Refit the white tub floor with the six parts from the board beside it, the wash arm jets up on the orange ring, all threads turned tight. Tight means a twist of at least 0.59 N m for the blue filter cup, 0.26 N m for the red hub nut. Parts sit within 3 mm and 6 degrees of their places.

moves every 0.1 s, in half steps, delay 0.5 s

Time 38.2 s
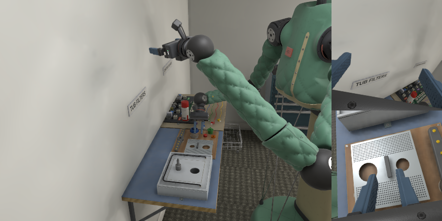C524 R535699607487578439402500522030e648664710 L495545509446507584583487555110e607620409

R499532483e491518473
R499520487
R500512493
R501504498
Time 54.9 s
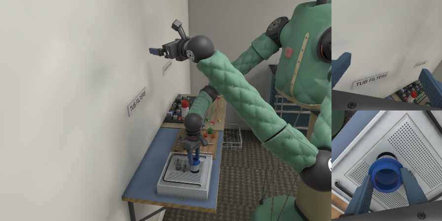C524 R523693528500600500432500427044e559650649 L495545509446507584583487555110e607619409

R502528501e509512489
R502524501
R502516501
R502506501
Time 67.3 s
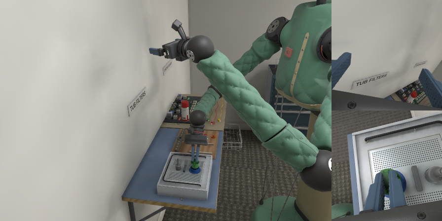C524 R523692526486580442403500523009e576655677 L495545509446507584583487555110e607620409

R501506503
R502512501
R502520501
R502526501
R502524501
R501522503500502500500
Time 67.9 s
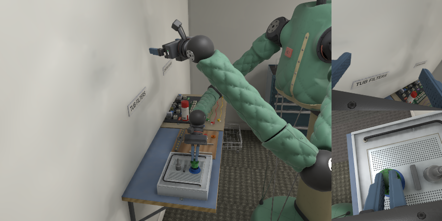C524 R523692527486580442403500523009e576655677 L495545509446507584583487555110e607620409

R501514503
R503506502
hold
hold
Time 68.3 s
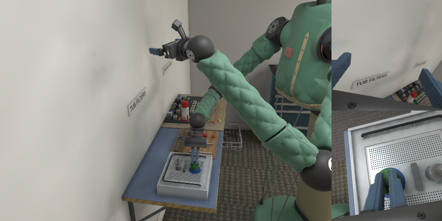C524 R523697526486580442403500523009e577656676 L495545509446507584583487555110e607620409

R502502501500500500513
hold
hold
hold
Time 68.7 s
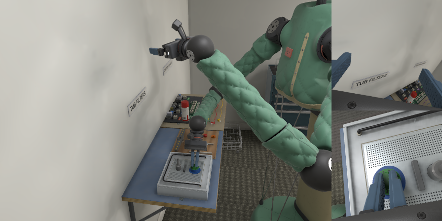C524 R523700527486580442403500523009e578657676 L496545509446507584583487555110e607620409

hold
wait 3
R504490508
R507480519
R514470540500504500500
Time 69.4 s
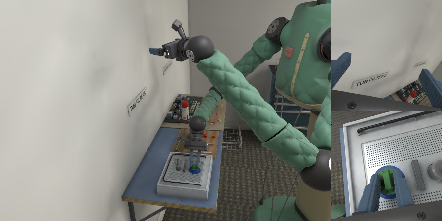C524 R523700527486580442403500523022e578657676 L495545509446507584583487555110e607620409

R522466565500510500500
R532472583500514500500
R538482595498518499524
R542492597500520500500
R543498598500520500500
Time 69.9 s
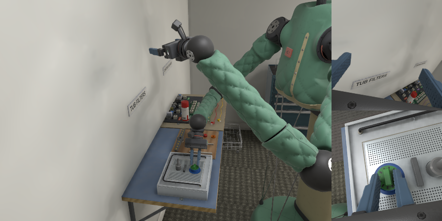C524 R524697531485580442403500525022e579656680 L495545509446507584583486555110e607620409

R542500600500520500500e561470583
R542502600500520500500e562464581
R544504601500520500500e565462579
R544506601500520500500e567460577
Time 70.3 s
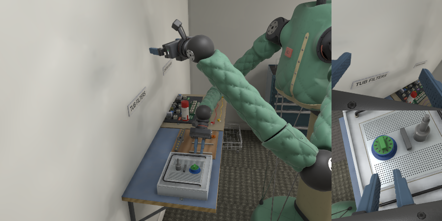C524 R532693550478580444407500537036e591653698 L496545509446507584583487555110e607620409

R544506601500520500500e566454574
R543506598500520500500e564448571
R544508601500520500500e563440568
R543508598502520501500e559436563
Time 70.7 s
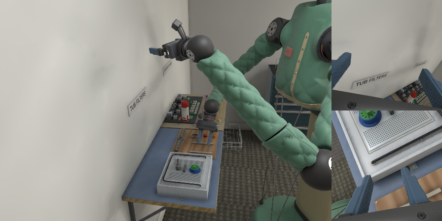C524 R540694569471580448413500549046e602647713 L495545509446507584583487555110e607619409

R543510598502520501500e555432558
R543510595500520500500e551430553
R532510571500516500500
R524508547500510500500e541480517
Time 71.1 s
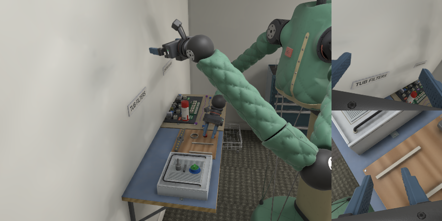C524 R550695594462580453423501563046e622633734 L495545510446507584583487555110e607620409

R517506535500508500500e556508506
R517506535502508501500e567516501
R519508536502508501500e570518498
R520512539500510500500e580520495
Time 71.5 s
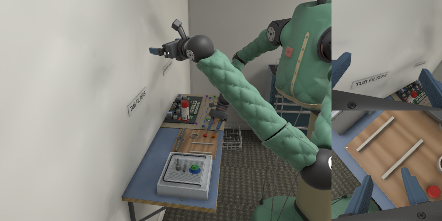C524 R559698614456580459432500574046e634617746 L496545510446507584583487555110e607620409

R521518545500510500500e588524490
R520518542502510501500e580522488
R517518533502508501500e561520487
R511512519502506501500e539518488
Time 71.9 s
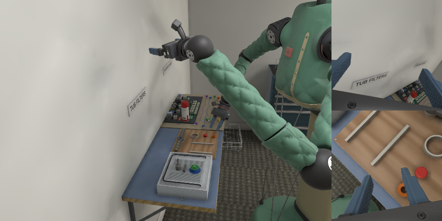C524 R562700621454580461436500577046e644618747 L495545510446507584583487555110e607620409

R504506508e515514491
hold
hold
hold
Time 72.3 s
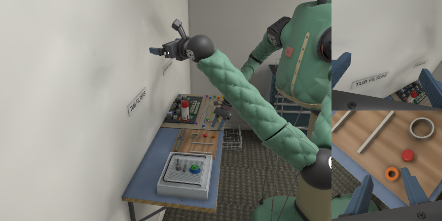C524 R566704630451580465442500581046e662621746 L496545510446507584583487555110e607620409

hold
hold
R503498495
R504498493
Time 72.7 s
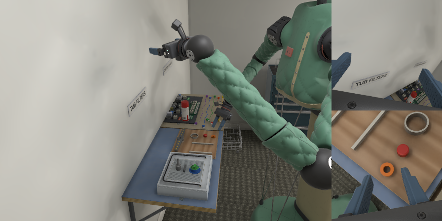C524 R566705632451580466443500582046e668622745 L495545510446507584583487555110e607620410

hold
hold
hold
R498506496499500502500e503520488
R493514493e513538477
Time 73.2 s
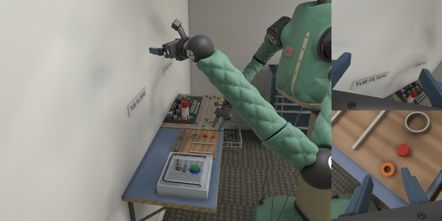C524 R567705632451580466443500582046e669623744 L495545510446507584583487555110e607620410

R486526488e516556465
R481536485e518566454
R481538485e521568449
R486530488e524558453
R491518492e520546463
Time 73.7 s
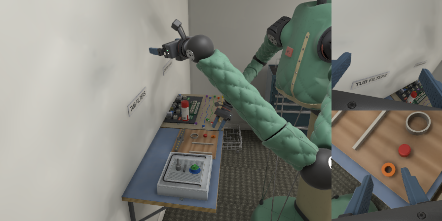C524 R566707631450580466443500582046e671627742 L495545510446507584583487555110e607620410

R496508495e512530474
R498502499e504518486
R500498500499500502500
hold
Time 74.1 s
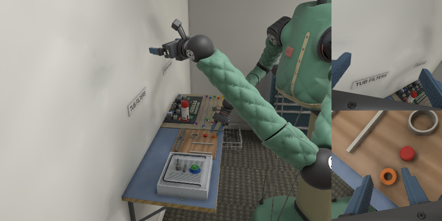C524 R562715628450580466443500582046e677640732 L495545510446507584583487555110e607620410

R503498499500500500460
R503498499500500500460
R501496498500500500460
R501496498500500500460
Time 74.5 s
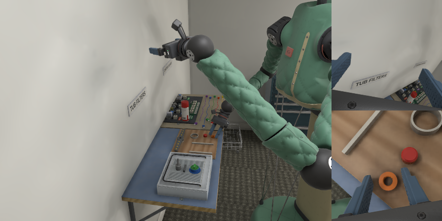C524 R561717628450580466443500582046e679643729 L495545510446507584583487555110e607620410

R503498499500500500472
hold
hold
hold
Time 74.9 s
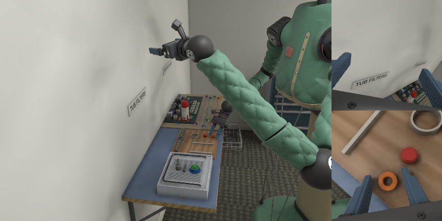C524 R561717628450579465443500582033e679643729 L495545510446507584583487555110e607620410

hold
hold
R500498500
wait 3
R498486496
R493470488
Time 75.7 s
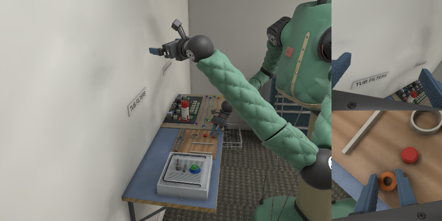C524 R561717628450579465443500582027e679643729 L495545510446507584583487555110e607620410

R484450470500496500500
R474438449500494500500
R461434432500494500500e428542474
R452438420500494500500e418554461
R449446414500494500500e413562447
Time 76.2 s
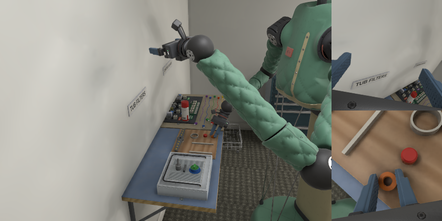C524 R560715627450579465443500582027e678643729 L495545510446507584583487555110e607620410

R448452411500494500500
R447460410499492502500
R445464409497492501500
R446470407498494499500
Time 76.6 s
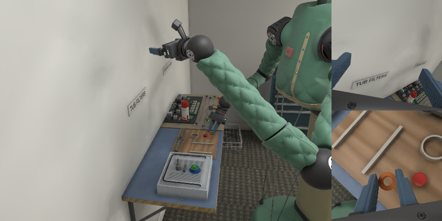C524 R554704617451579464440500580027e670648726 L495545510446507584583487555110e607620410

R445472404500494500500
R443476405500494500500
R443478408499492502500
R443478405499492502500
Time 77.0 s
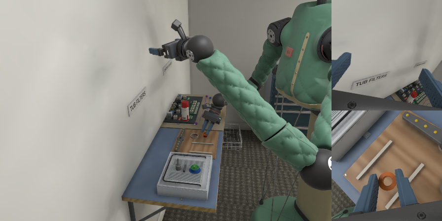C524 R541694596453579461436500577027e648664710 L495545509446507584583487555110e607620409

R445482409500494500500
R443484408500494500500
R443484405499494502500
R445486409499494502500
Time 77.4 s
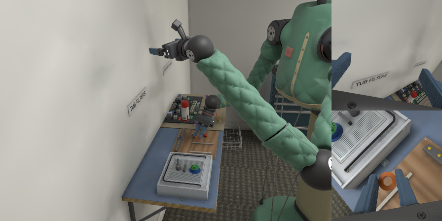C524 R530689578455579459433501574027e634672695 L495545509446507584583487555110e607620409

R447488410500494500500
R452496423500494500500
R462506437
R476510463497498501500
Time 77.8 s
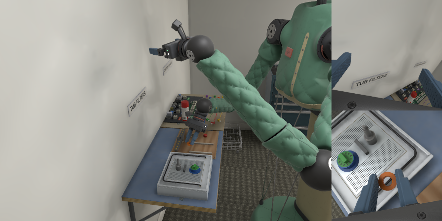C524 R517686557457579457429500570027e616678676 L495545509446507584583487555110e607620409

R489510483
R499506497500498500500
hold
hold
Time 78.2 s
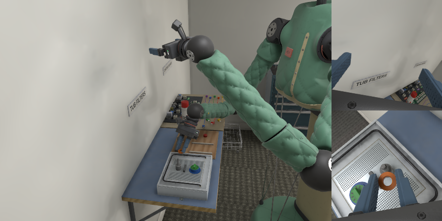C524 R503685535459579455426500567027e599678655 L495545509446507584583486555110e607620409

hold
hold
hold
R501496506
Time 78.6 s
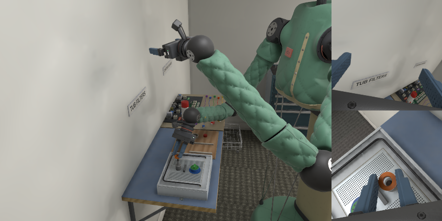C524 R501687531460579454425500566027e598678653 L496545509446507584583487555110e607619409

hold
hold
hold
hold
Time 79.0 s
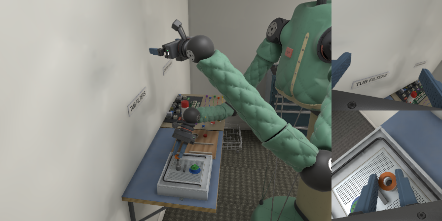C524 R501687531460579454425500566027e598678653 L495545509446507584583487555110e607620409

R502498501
R502500501
R503504502
R503508502
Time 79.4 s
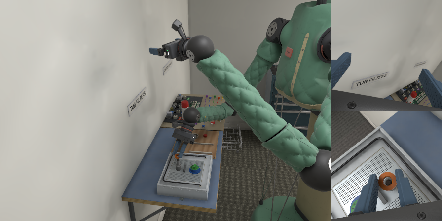C524 R501687532460579454425500566027e598677653 L495545509446507584583487555110e607619409

R503514502
R502518501
R502524501
R501528503e509506489
R501530503
R502526501
